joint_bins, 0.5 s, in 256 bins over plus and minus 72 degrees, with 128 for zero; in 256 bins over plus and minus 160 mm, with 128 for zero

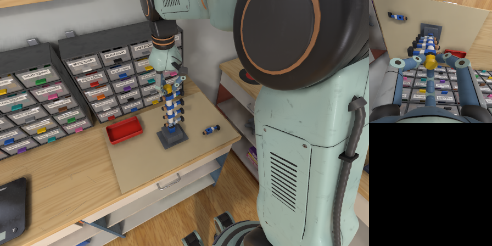R joints -1 11 88 0 70 -67, 476 9 302, 1 0 -100, 38 93 0, 24, tips 0 -20 146, 18 10 146, -18 10 146. Torso joints 232. Base. Head -28 52. Camera 42 175 693, 55 -29 -78, -47 -88 0

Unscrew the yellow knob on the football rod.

128 128 128 128 128 23 17 128 128 128 128 128 128 128 128 128 128 128 128 128 128 128
